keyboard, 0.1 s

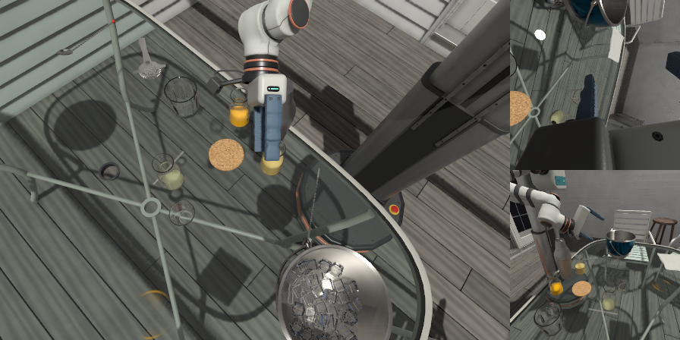R 39 452 240, 3 57 -82, 11 -82 -56, 96. Camera 691, 6 92 38, 100 -6 0

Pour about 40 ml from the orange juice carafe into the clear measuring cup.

> a13 f8 w23 i2 e3 l7
